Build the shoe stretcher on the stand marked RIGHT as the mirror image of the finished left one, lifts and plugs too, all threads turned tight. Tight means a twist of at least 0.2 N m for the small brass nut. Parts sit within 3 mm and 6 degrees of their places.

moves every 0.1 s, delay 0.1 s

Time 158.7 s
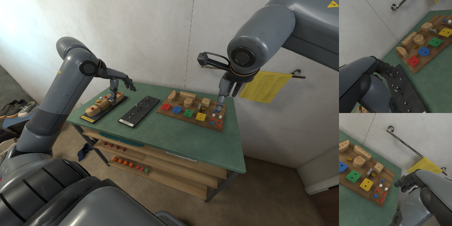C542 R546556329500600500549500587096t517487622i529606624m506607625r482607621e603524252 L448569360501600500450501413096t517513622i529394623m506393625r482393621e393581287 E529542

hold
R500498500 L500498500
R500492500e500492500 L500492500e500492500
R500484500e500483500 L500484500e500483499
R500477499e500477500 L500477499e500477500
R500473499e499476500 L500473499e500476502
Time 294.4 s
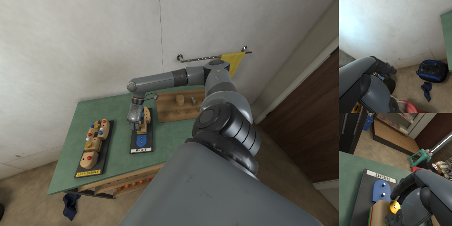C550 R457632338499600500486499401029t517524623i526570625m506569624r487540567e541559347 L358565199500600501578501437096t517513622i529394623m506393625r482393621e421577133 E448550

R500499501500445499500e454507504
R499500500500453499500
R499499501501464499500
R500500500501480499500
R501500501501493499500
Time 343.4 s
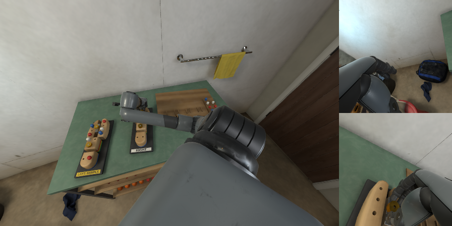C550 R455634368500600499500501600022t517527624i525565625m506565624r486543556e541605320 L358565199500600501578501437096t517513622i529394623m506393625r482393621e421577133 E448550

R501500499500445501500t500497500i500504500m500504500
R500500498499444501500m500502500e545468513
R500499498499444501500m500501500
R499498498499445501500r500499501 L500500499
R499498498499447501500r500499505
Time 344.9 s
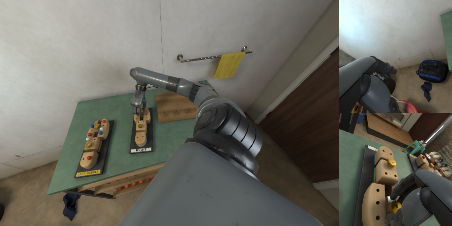C550 R455634367499600500477500403029t517524624i526569625m506569624r487541566e529577343 L358565199500600501578501437096t517513622i529394623m506393625r482393621e421577133 E448550

R499499500500461500500e467489504
R499499500500475500500
Re492492502
hold
L501500500
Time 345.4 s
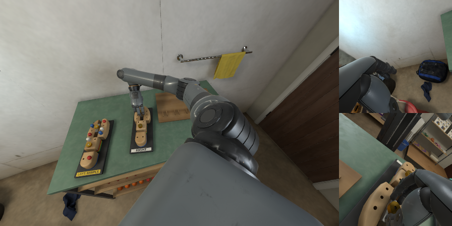C550 R455634368499600500516500401029t517524624i526569625m506569624r487541566e520573344 L358565199500600501578501437096t517513622i529394623m506393625r482393621e421577133 E448550

Rt500502500r500500501
Rt500506500i500495500m500496500
R499500500499502500500
R499500500499503500500t500506500i500495500m500495500
R499500500500504500500t500500499i500495500m500495500
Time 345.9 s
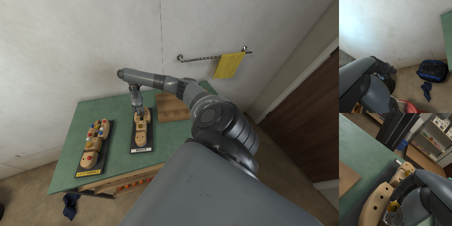C550 R454634368499600499513499401021t517528624i525565625m506565624r487541567e519574344 L358565199500600501578501437096t517513622i529394623m506393625r482393621e421577133 E448550

R500501499500505500500i500499500
R500501499500506500500t500504499i500498499m500500499
R500500500500512500500t501512498i500496499m500499499r500500498
R500500500500521500500t502518496i499494498m500496498r500500497
R500500500500533500500t502519495i499492498m500493498
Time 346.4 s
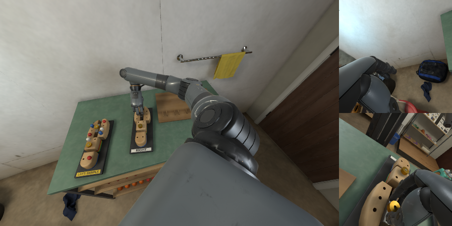C550 R454634368499600499493499400018t516529624i525564625m506564624r487541565e524574344 L358565199500600501578501437096t517513622i529394623m506393625r482393621e421577133 E448550

R500501499501544501500r500500497
R500500499501551501500t503516495i499491497r500500497
R501500500500553501500
R500501500500553501500r500500497
R500501500501553500500
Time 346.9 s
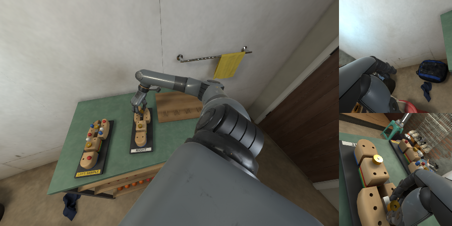C550 R454634368500600500417500444017t517530624i525564625m506563624r487541561e549574340 L358565199500600501578501437096t517513622i529394623m506393625r482393621e421577133 E448550

R500501500501553500500
R500501500501552501500r500501497
R500501500501552501500
R499500500501552501500
R499500500501552501500
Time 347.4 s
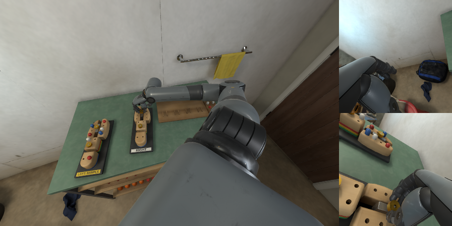C550 R454634367501600500407501537017t517530623i525564625m506563624r487542557e563574334 L358565199500600501578501437096t517513622i529394623m506393625r482393621e421577133 E448550

R499500500502553501500r500501499
R499500501502554500500
R499500501501554500500
R500499501501554500500
R500499501501553499500
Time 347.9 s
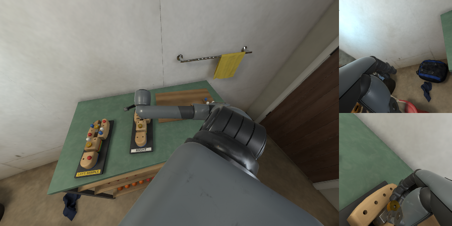C550 R454634367499600499479500598017t517530624i525564625m506563624r486543556e549596326 L358565199500600501578501437096t517513622i529394623m506393625r482393621e421577133 E448550

R500499501501547499500
R500499501501538499500
R500499500501524499500
R501498500500511499500
Rt502514496i499492498m500495498
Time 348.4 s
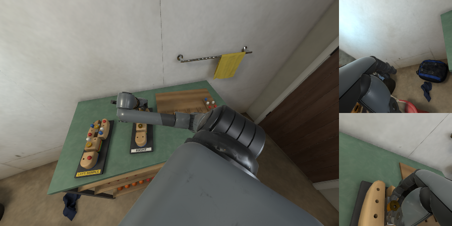C550 R454634367499600500535501594017t517530623i525564625m506563624r486543556e533604322 L358565199500600501578501437096t517513622i529394623m506393625r482393621e421577133 E448550

Rt501511497i499493498m500496498
Rt501512497
R500499501500498499500t501506499i500497499m500498499
R500499501500496499500t500501500i500500499m500500501
R500498500500489500500t500499500i500501500m500501500
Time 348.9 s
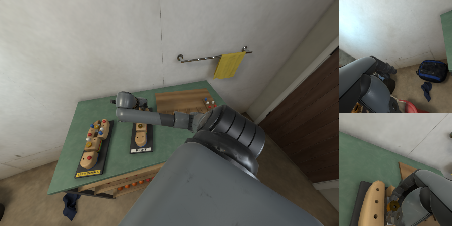C550 R454634368500600500533500594019t517528624i525564624m506563624r486543556e533604322 L358565199500600501578501437096t517513622i529394623m506393625r482393621e421577133 E448550

R500499500500479500500t500499500i500502500m500502500e524491507
R500500500500466500500t500499499i500502500m500503499
R501500500500453500500t500497500i500503500m500504500
R501500499499446501500t500497499i500503500
R501500499499444501500t500497500e546465510
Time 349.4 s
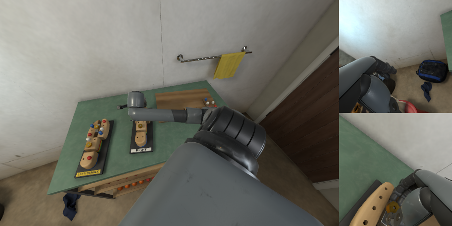C550 R454634368500600500466500594026t517525624i525568624m506567624r486543556e552595326 L358565199500600501578501437096t517513622i529394623m506393625r482393621e421577133 E448550

R501500499499445501500m500501500r500499502
R501500499499445501500t500499500m500501500r500499505
R500500499499447501500t500501500m500501500r500499505
R500499501500453501500t500501500r500499505
R501499502500456501500m500501500r500499505
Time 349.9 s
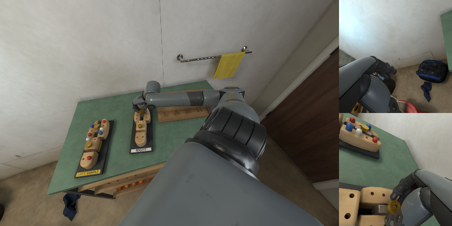C550 R454634367500600500403500525029t517524623i526569624m506569624r487541562e562573335 L358565199500600501578501437096t517513622i529394623m506393625r482393621e421577133 E448550

R501500502499457500500r500499505
R500499501499457500500
R499499500498453500500
R499499499498448500500
R499499499498445500500
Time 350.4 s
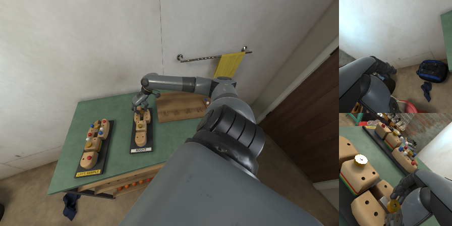C550 R455634368499600501417500444029t517524624i526569624m506569624r487540567e549572341 L358565199500600501578501437096t517513622i529394623m506393625r482393621e421577133 E448550

R499499499499444500500
R499500499499443500500
R499500499499443499500
R499499499500450499500
R499499500500460499500e465491501
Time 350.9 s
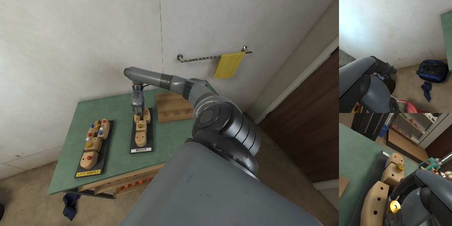C550 R454634368498600499502499400029t517524624i526569624m506569624r487540567e523574344 L358565199500600501578501437096t517513622i529394623m506393625r482393621e421577133 E448550

R500499500500473499500
R500499500500487499500e489492502
hold
hold
hold
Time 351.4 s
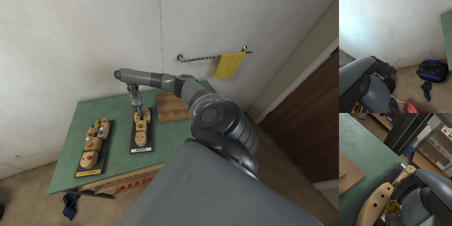C550 R454634368499600499526499404029t517524624i526569624m506569624r487540567e517570345 L358564199500600501578501437096t517513622i529394623m506393625r482393621e421577133 E448550

R501500499500501499500t500505500i500496500m500495500
R501501499500502499500
R500501499500503500500t500505500i500496500
R500501499500504500500t500499500i500496500m500495500
R500500499500504500500i500496500m500495500
R500500500500505500500i500496500m500500501
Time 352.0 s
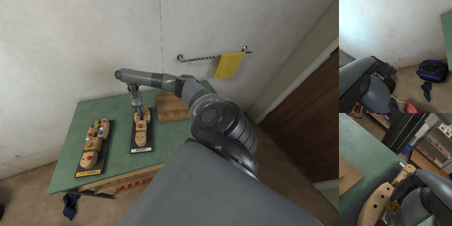C550 R454634367500600499522499402021t517527624i525564625m506564625r487540567e518571345 L358564199500600501578501437096t517513622i529394623m506393625r482393621e421577133 E448550

R500500500501512500500i500495500m500501500
R500500500501522500500t500504499i500499500m500497499
R500501500500532500500t501510498i500497499m500494498r500500498
R500501501500543501500t501515497i500495498m500492497r500500497
R500500501500550501500t501515496i499493497m500491496
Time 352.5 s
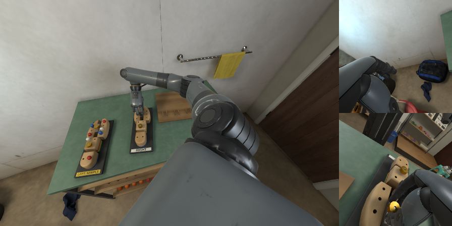C550 R454634367500600500483500402018t517528623i525562625m506563625r487540566e529572345 L358564199500600501578501437096t517513622i529394623m506393625r482393621e421577133 E448550

R500500501500552501500i499492497r500500497
R500500501501552500500r500500497
R501500501501552500500
R501500502501552501500r500500497
R501501502501552501500
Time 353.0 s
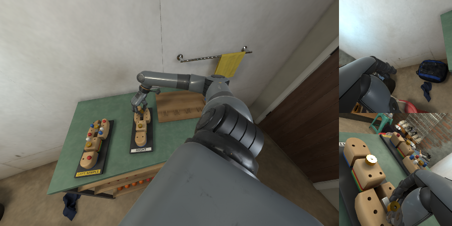C550 R454634367501600500409501458017t517529623i525562624m506563625r487540561e554567341 L358564199500600501578501437096t517513622i529394623m506393625r482393621e421577133 E448550

R501501501501551501500
R500500500501551501500r500501498
R500500500501552501500
R500500500501553501500
R501500500501553501500r500501498
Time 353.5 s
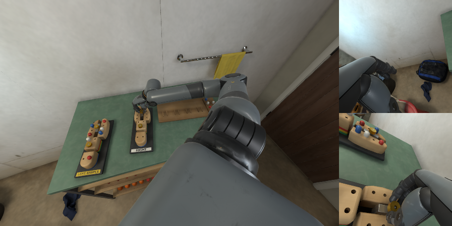C550 R454634367501600499413501549017t516530623i525562624m506563625r487541558e562572335 L358564199500600501578501437096t517513622i529394623m506393625r482393621e421577133 E448550

R501500500501552500500
R501500501501553500500
R501499501501553500500
R501499500501553499500
R501499500501546499500
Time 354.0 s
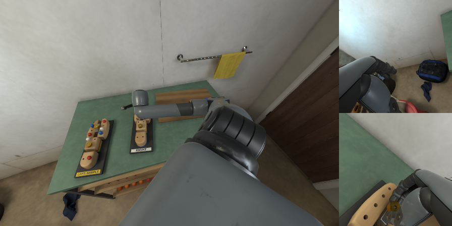C550 R454634368498600499491501600017t517529623i525562624m506563625r486542556e545594330 L358564199500600501578501437096t517513622i529394623m506393625r482393621e421577133 E448550

R500499499501536500500
R501499499500522500500
R501499499
R501499499500501499500
hold
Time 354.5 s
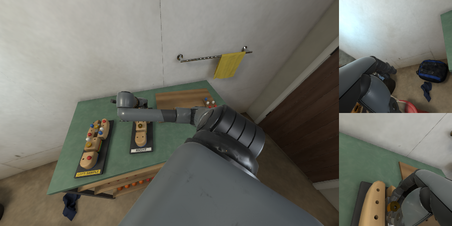C550 R454634368498600499536501593017t517529623i525562624m506563625r486542556e535599327 L358564199500600501578501437096t517513622i529394623m506393625r482393621e421577133 E448550

Rt502512497i499493498m500492497r500501500
R501499498500498500500t501505499i500497499m500496499
R501498498500496499500t500499500i500501500m500501500r500499500
R500498498500487499500r500499500e513492505
R500499498500476500500t499498500i500501500m500501500
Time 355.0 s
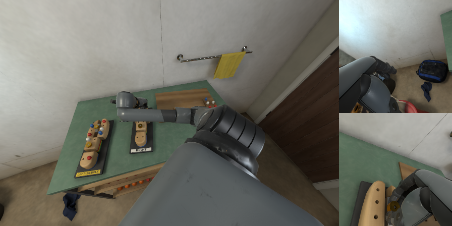C550 R454634367500600500532500595019t517528623i525564625m506564625r486542556e536598328 L358564199500600501578501437096t517513622i529394623m506393625r482393621e421577133 E448550

R501500499499462500500t499498500i500501500m500502500
R501500499499450500500t499496500i500503500m500503500
R500500499500444500500t500497500i500502499m500503499e549463509
R500500499500442501500t500499500i500502499
R501499499499443501500i500502500m500502500r500500501
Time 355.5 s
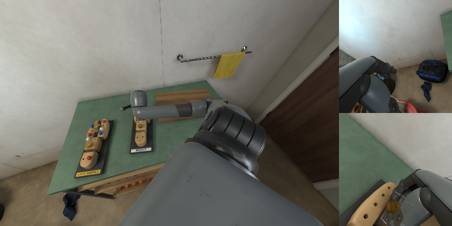C550 R454634367501600500454500589026t517524623i525567624m506568625r487542556e558583332 L358565199500600501578501437096t517513622i529394623m506393625r482393621e421577133 E448550

R501499499499444501500r500499505
R500498500499449501500r500498506
R500498502499455501500r500498506
R500498502499459501500t500499500r500500505
R501499502500460501500r500500504
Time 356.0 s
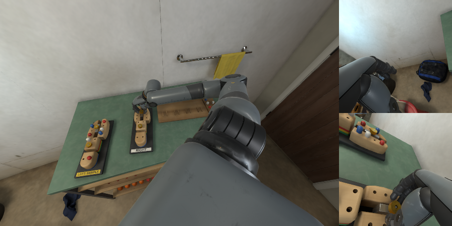C550 R454634367501600500401501516028t517525623i526569625m506569625r487540563e560562339 L358565199500600501578501437096t517513622i529394623m506393625r482393621e421577133 E448550

R500499501499460501500
R499499500499459501500
R499499500499453500500r500500501
R499499500499446500500
R499499500499443500500
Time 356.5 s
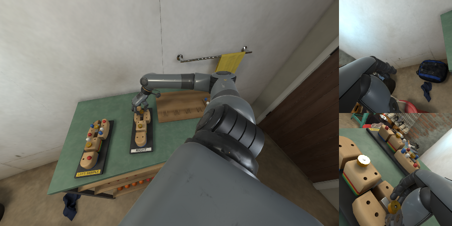C550 R454634367500600500420500440029t517524623i526569625m506569625r487540566e545569343 L358565199500600501578501437096t517513622i529394623m506393625r482393621e421577133 E448550

R499499500499442500500
R499499500499442500500
R499499500500443499500
R499498500500451499500
R499498500500463499500e471489501
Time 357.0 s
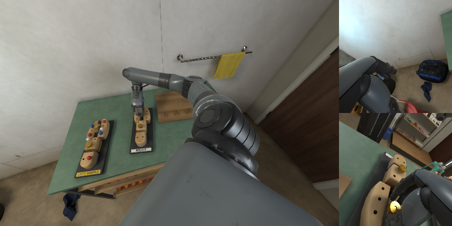C550 R454634367499600499511500401029t517524623i526569625m506569625r487540567e519572344 L358565199500600501578501437096t517513622i529394623m506393625r482393621e421577133 E448550

R499499500500479499500
hold
hold
R501500500
hold
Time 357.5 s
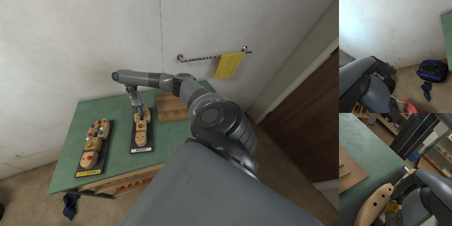C550 R454634367500600499536499407029t517524623i526569625m506569625r487540567e515569345 L358564199500600501578501437096t517513622i529394623m506393625r482393621e421577133 E448550

R500500500t500501500i500498500m500497500
R500501500501501501500t500504500i500495500m500494500
R500501501501502501500
R501501501500503500500t500504501i500495500m500494500
R500500500500504500500t500503501i500495500m500497500
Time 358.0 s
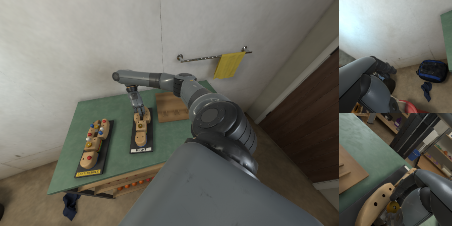C550 R454634368499600500534500406021t517527623i525565625m506565625r487540567e516569345 L358565199500600501578501437096t517513622i529394623m506393625r482393621e421577133 E448550

R500500500500505500500t500499500i499495500m500499499
R500500500500507500500t501505498i500498499m500496498
R500501501500515500500t501510497i500496498m500494497r500500497
R500501501500524501500t501513497i500496498
R500500500500535501500t501511497r500500497
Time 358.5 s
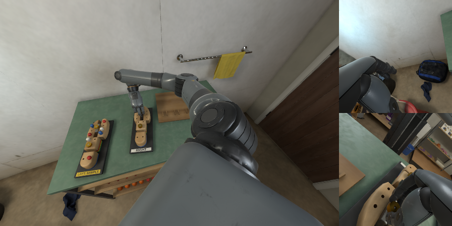C550 R454634367499600500516500401018t517529623i525563625m506563624r487540565e521570345 L358565199500600501578501437096t517513622i529394623m506393625r482393621e421577133 E448550

R500500500500544500500t501511497i500494498m500493498r500500497
R500500500500549500500m500494498r500500497
R500500500501551501500t501512497i499493498m500493498r500500497
R500500501501551501500t502513496m500492497r500500497
R500500501501551501500t502514496i499492498
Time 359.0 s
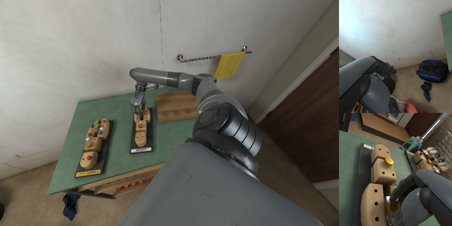C550 R454634367500600501437501422017t517529623i525563624m506563625r487540561e543568344 L358565199500600501578501437096t517513622i529394623m506393625r482393621e421577133 E448550

R500501501501550500500r500501497
R500501501501550500500t501514496
R501501502501550501500
R501501501501549501500r500501499
R500501500501550501500
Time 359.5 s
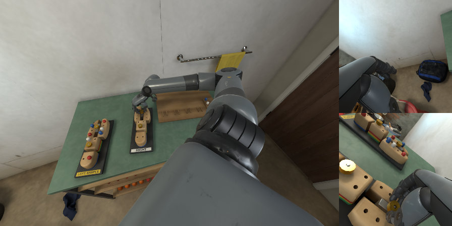C550 R454634368502600500400502504016t517530623i525563625m506562624r487541557e560560340 L358565200500600501578501437096t517513622i529394623m506393625r482393621e421577134 E448550

R500500500501551501500
R500500500501551501500
R500500500501551501500
R500500501501552500500
R500500501501551500500
